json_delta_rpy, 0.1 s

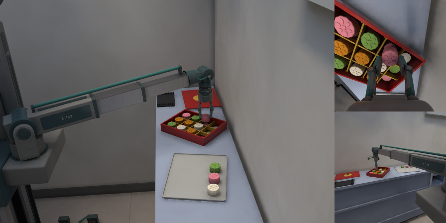R 869 308 74, 0 0 -100, 99 -11 0, 42. Base. Camera 671 -1398 938, 0 90 -44, 100 -3 -6

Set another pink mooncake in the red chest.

{"arm": {"position": {"x": 0.1, "y": 0.0, "z": -5.8}, "grip": 0.42}}
